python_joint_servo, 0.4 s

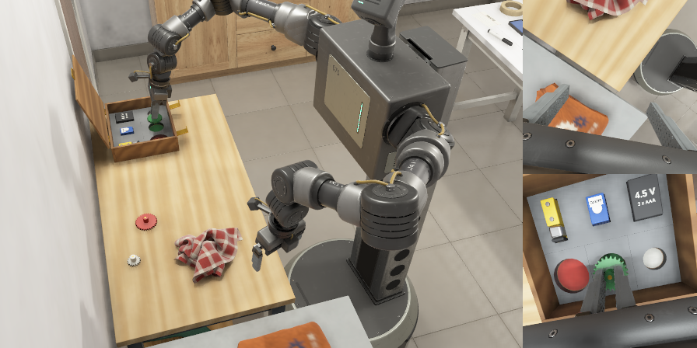R joints 98 63 -120 86 -55 -2 -59, 549 -538 883, 25 -3 -97, -12 -99 0, 14. L joints 118 43 -122 127 -60 8 -83, 440 253 1000, 4 -14 -99, -96 -27 0, 110. Torso joints 750. Base. Camera 802 1008 2111, -28 -65 -71, -92 39 1
right.servo_j([1.706, 1.092, -2.092, 1.505, -0.960, -0.040, -1.034])
right.gripper.move(0.014)
left.servo_j([2.062, 0.745, -2.124, 2.218, -1.046, 0.147, -1.443])
left.gripper.move(0.110)
torso.move(0.750)
base.move(0.000, 0.000, 0.000)

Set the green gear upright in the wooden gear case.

right.servo_j([1.613, 1.068, -2.093, 1.462, -0.874, -0.055, -1.047])
right.gripper.move(0.000)
